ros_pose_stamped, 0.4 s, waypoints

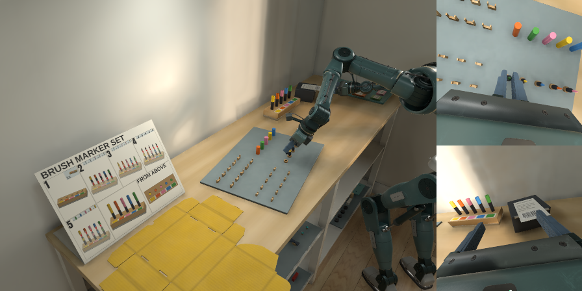R 654 209 108, 67 72 -18, 73 -68 0, 110. L 172 684 76, 35 35 -87, 71 -71 0, 11. Base. Camera -836 1264 795, 82 -23 -53, -27 -96 0
right_pose: {position: {x: 0.6538, y: 0.2094, z: 0.1080}, orientation: {x: -0.704, y: -0.307, z: -0.587, w: 0.254}}
right_gripper: {position: 0.1100}
left_pose: {position: {x: 0.1723, y: 0.6840, z: 0.0757}, orientation: {x: -0.894, y: -0.369, z: -0.236, w: 0.100}}
left_gripper: {position: 0.0114}
base: {forward: 0.0000, left: 0.0000, turn_left: 0.000}

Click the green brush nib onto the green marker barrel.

right_pose: {position: {x: 0.6538, y: 0.2095, z: 0.1080}, orientation: {x: -0.705, y: -0.307, z: -0.587, w: 0.254}}
left_pose: {position: {x: 0.2943, y: 0.6218, z: 0.1186}, orientation: {x: -0.914, y: -0.315, z: -0.241, w: 0.084}}
left_gripper: {position: 0.0000}
